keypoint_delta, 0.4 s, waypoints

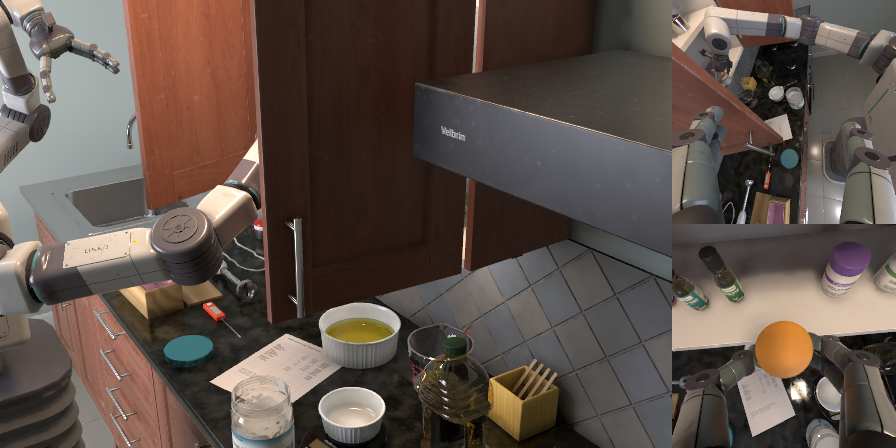R 16 539 1526, 56 76 32, 50 0 -86, 43, tips 0 -31 145, 12 28 147, -12 30 147. L -537 318 1572, 62 63 -46, -75 31 -59, 126, tips 0 75 145, 12 -74 147, -12 -74 147. Camera 1040, -1 38 92, 100 1 0

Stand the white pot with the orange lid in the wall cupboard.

R534504517507498488493499513t500513497i500491497m500489497 L500500500
